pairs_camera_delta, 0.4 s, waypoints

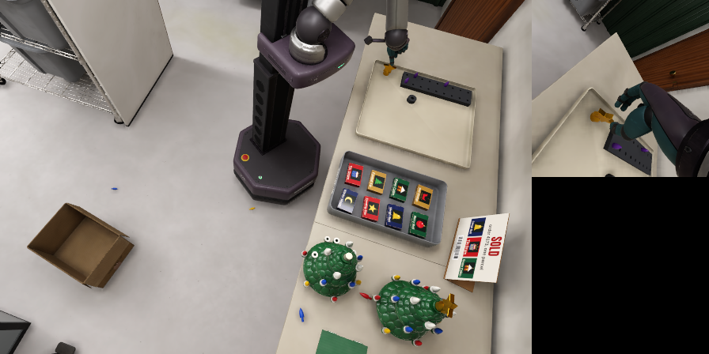R 544 -506 1378, 28 48 83, 29 -86 41, 31, tips 15 23 125, 23 69 126, 6 70 125, -10 40 66, -22 39 60. Base. Camera 1953, 5 -41 -91

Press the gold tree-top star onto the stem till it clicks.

position x=-2 y=+15 z=+24 grip=-13 thumb thumb_x=+0 thumb_y=+6 thumb_z=+0 index index_x=+0 index_y=-7 index_z=+0 middle middle_x=+0 middle_y=-6 middle_z=+0 ring ring_x=+0 ring_y=+0 ring_z=+0 little little_x=+0 little_y=+0 little_z=+0 | base forward=+0 left=+0 turn_left=+0.0
